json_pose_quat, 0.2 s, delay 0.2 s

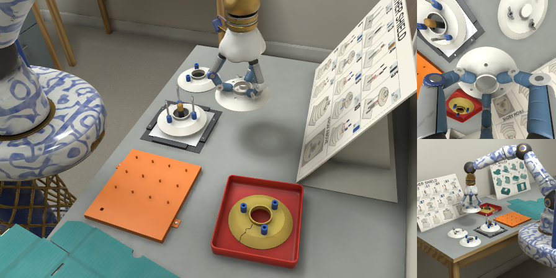R 545 172 118, 1 -1 -100, 93 36 1, 39, tips 0 -28 133, 24 14 132, -24 14 132. Base. Camera 729 -473 614, -28 67 -69, 94 34 -6
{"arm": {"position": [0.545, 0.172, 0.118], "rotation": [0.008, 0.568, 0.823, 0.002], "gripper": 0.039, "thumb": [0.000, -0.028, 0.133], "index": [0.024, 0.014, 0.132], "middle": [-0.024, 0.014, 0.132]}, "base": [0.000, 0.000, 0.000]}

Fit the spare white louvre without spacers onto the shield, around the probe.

{"arm": {"position": [0.454, 0.156, 0.119], "rotation": [0.003, 0.675, 0.738, 0.000], "gripper": 0.024, "thumb": [0.000, -0.025, 0.131], "index": [0.019, 0.011, 0.130], "middle": [-0.020, 0.011, 0.130]}}
